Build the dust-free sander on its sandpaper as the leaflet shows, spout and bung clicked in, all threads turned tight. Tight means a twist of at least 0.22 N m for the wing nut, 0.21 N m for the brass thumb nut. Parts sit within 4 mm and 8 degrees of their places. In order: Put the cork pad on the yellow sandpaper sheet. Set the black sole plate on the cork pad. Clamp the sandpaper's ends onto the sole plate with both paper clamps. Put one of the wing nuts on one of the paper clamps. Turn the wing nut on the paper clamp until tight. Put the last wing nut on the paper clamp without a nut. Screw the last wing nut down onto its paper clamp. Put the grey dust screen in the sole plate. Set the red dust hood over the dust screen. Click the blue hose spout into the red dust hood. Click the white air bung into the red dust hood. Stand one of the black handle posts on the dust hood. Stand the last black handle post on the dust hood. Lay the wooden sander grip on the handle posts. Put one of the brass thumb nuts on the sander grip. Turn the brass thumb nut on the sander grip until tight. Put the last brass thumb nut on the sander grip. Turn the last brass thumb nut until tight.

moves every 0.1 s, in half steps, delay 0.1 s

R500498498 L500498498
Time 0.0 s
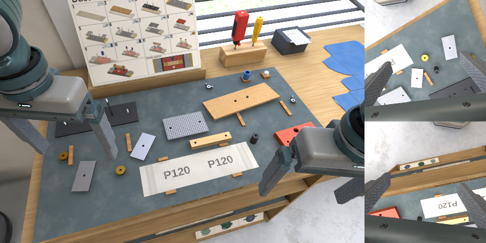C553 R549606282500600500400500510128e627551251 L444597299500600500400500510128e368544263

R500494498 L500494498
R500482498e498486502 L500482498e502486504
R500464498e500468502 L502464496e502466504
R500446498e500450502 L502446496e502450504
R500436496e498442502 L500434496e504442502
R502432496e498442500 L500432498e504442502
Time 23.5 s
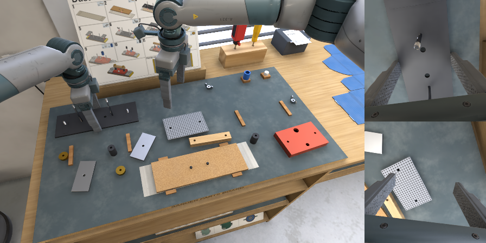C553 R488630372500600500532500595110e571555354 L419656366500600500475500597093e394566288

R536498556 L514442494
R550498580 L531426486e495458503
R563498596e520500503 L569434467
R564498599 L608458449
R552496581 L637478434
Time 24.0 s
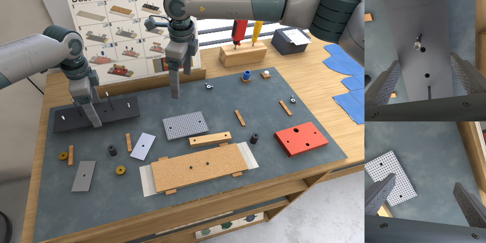C553 R495631384500600500532500595110e575555355 L424646364500600500475500597093e392560287

R536496558 L648488429
R521496531 L653492428498500499500
L653492426
L653492428e547504546
L653492426e558504553
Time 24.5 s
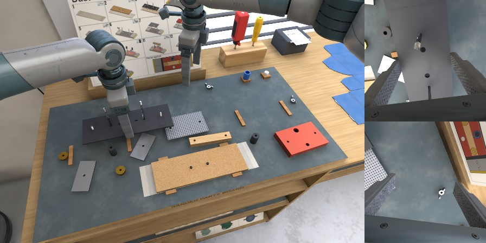C553 R502630396500600500532500595110e576555355 L454643350500600500475500597093e395559291

L653492428e567506558
L653494426e578508563
L651492428
L646494431
L624508441
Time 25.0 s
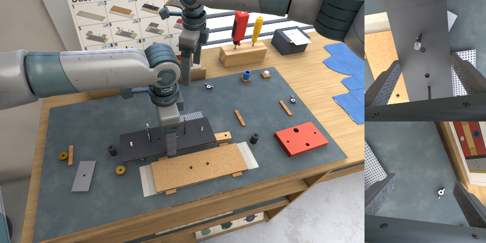C553 R502631397500600500532500595110e576555355 L486642335500600500474500597093e410560303

L598526453
R501498498 L560536469
L530534483
L508522492
L501510496
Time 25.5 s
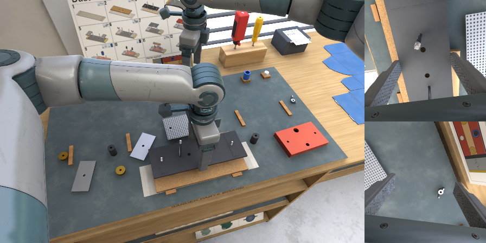C553 R502630397500600500532500595110e576555355 L505647327500600499475500597093e424566311

hold
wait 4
R499498496 L499498498
hold
hold
hold
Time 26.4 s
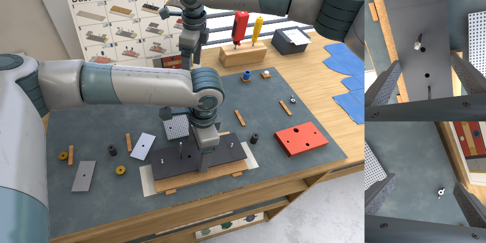C553 R502630397500600500532500595110e576555355 L505649326500600499475501597093e424567311

L503498490
L503502482502498501500
L506506472
L507506469
L506506472
